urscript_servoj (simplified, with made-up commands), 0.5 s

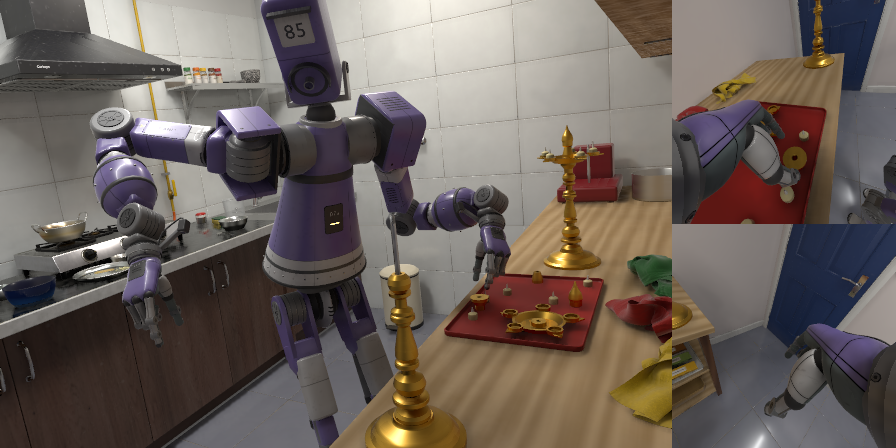R joints 78 134 -105 136 35 -18 80, 202 -456 172, 15 21 -97, 82 -57 0, 52, tips 15 1 124, 15 93 125, 7 43 75, -10 40 66. L joints -17 21 36 126 72 -83 -27, 239 288 77, -12 -33 -94, -92 38 -1, 36, tips 15 -12 124, 15 -82 125, 6 -44 74, -10 -40 66. Torso joints 502. Base. Camera 1151 -591 505, -86 46 -19, 49 86 -12
right: servoj([1.3582, 2.3435, -1.8349, 2.3761, 0.6133, -0.3206, 1.3945])
right: rq_move(116)
right: set_thumb([0.015, 0.001, 0.124])
right: set_index([0.015, 0.093, 0.125])
right: set_middle([0.007, 0.043, 0.075])
right: set_ring([-0.010, 0.040, 0.066])
left: servoj([-0.2898, 0.3580, 0.6366, 2.2063, 1.2525, -1.4562, -0.4763])
left: rq_move(160)
left: set_thumb([0.015, -0.012, 0.124])
left: set_index([0.015, -0.082, 0.125])
left: set_middle([0.006, -0.044, 0.074])
left: set_ring([-0.010, -0.040, 0.066])
set_torso([0.502])
set_base([0.000, 0.000, 0.0000])

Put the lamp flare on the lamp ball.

right: servoj([1.3578, 2.3435, -1.8349, 2.3756, 0.6136, -0.3198, 1.3944])
right: rq_move(117)
right: set_thumb([0.015, 0.001, 0.125])
left: servoj([-0.2888, 0.3139, 0.5581, 2.1298, 1.1899, -1.3791, -0.5574])
left: rq_move(181)
left: set_thumb([0.015, -0.017, 0.124])
left: set_index([0.015, -0.075, 0.125])
left: set_ring([-0.010, -0.040, 0.065])
set_base([0.000, 0.000, 0.0001])
